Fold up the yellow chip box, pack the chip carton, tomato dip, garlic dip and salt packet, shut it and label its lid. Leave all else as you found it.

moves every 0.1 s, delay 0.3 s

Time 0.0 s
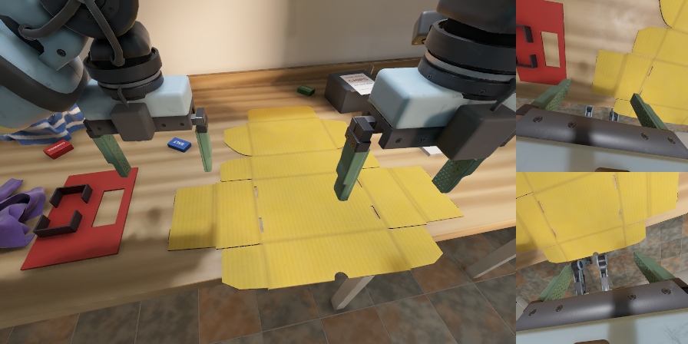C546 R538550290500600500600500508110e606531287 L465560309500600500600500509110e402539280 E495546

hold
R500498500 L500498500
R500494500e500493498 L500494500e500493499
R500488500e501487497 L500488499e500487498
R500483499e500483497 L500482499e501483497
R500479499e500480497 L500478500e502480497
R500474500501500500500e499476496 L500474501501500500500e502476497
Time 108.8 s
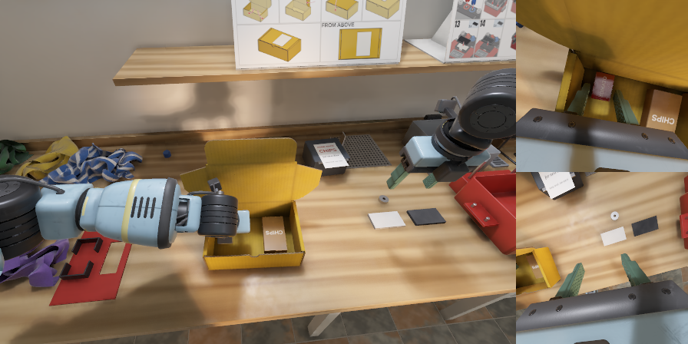C546 R579591329500598522600500500068e633537262 L480637331498590544600500506043e408568293 E500546

L495451499491500499500e491469503
L485456498491500500500
L471464495491501500500
L459473493491502500500
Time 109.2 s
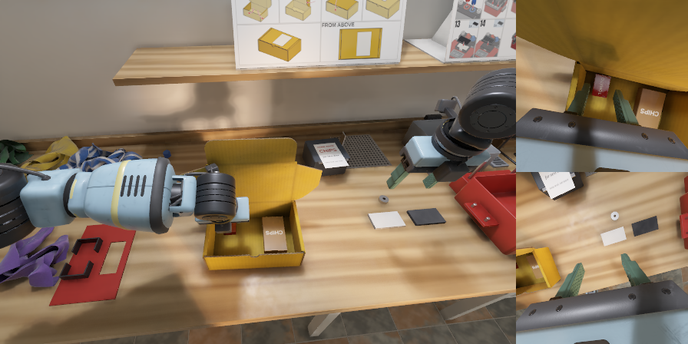C546 R579591329500598522600500500068e633537262 L480625331499593538600499505043e406561295 E500546

L454477493491501500500
L453481492491501500500
L453483493492501500500e466487476
L453491495492501500500e471490477
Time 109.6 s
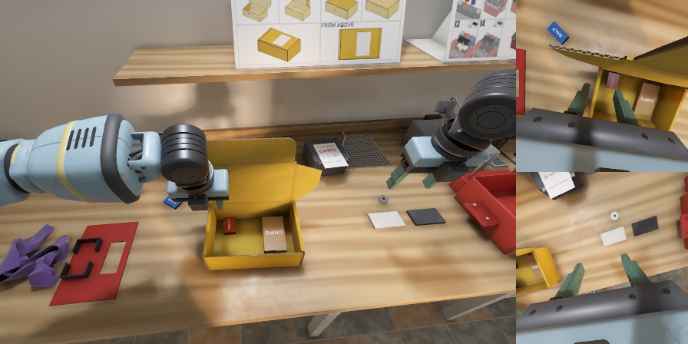C546 R579591329500598521600500500068e633537262 L468609330499597525600500504043e395552291 E500546

L452503499491501500500
L454517504491502500500
L459526509491502500500
L471524507494501500500
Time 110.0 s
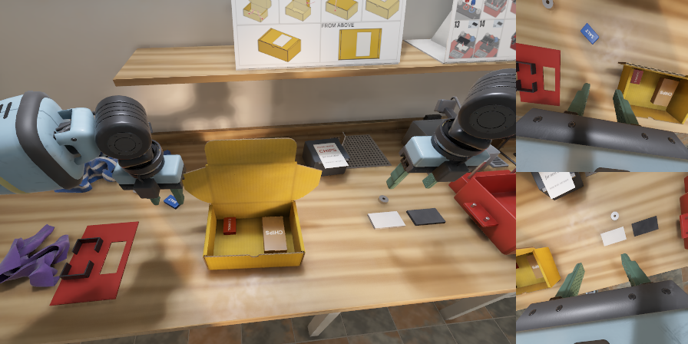C546 R579591330500598522600500500068e633537262 L447602327500599513600500502043e381547281 E500546

L487512503
hold
L500500500500500501500
L500500500
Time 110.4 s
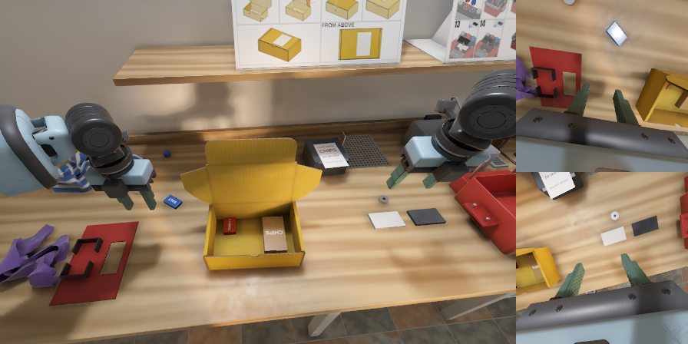C546 R579591329500598522600500500068e633537262 L430611329501600501600499500043e375551275 E500546

hold
B501499504
B504497514
B509495529
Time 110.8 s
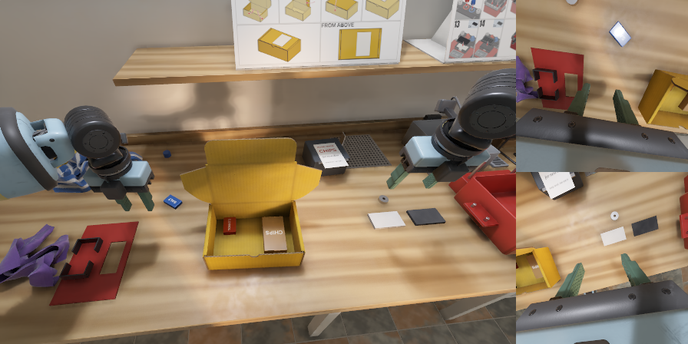C546 R579591329500598522600500500068e633537262 L429612329500600500600500500043e375551275 E500546

B514493544
B518491555
B520489563
B521488569
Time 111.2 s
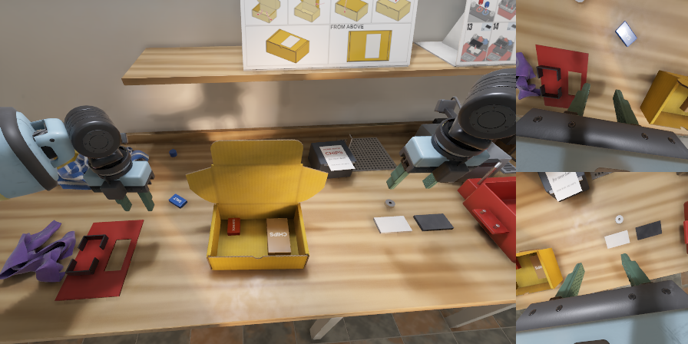C546 R579591330500598522600500500068e633537263 L429612329500600501600500500043e375551275 E500546

B522488570
B522489568
B519490562
B516491553
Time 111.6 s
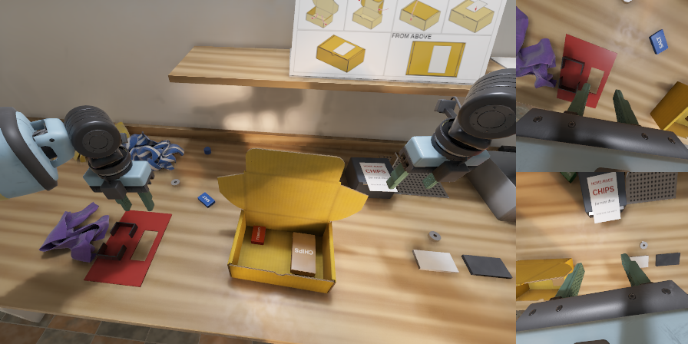C546 R579591329500598521600500500068e633537262 L429612329500600501600500500043e375551275 E500546

B512493541
B508496526
B504498511
hold
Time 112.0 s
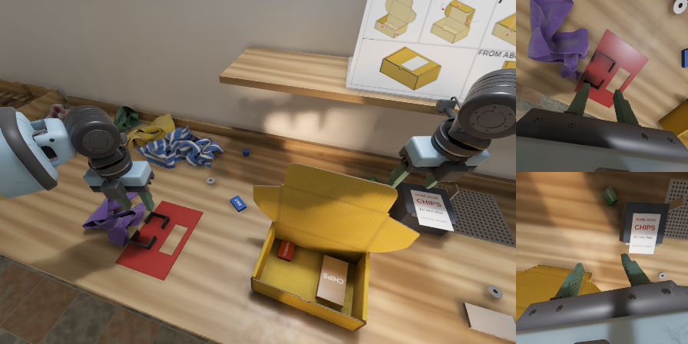C546 R579591329500598521600500500068e633537262 L429612329500600500600500500043e375551274 E500546

R500499499500500500500
hold
hold
hold
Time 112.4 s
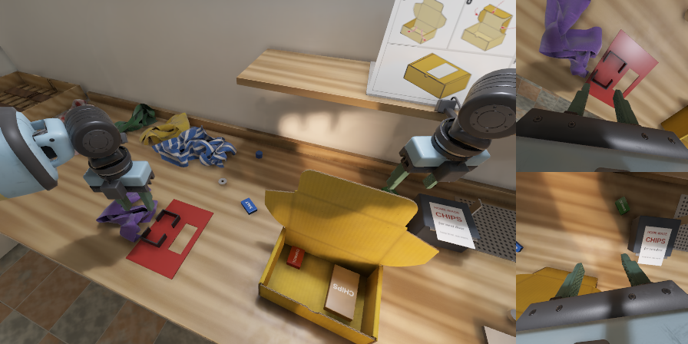C546 R579591329500598521600500500068e633537262 L429612329500600500600500500043e375551274 E500546

R508505501502508499507
R516510501503516499500
R518512501504518499500
R518512501504519499500
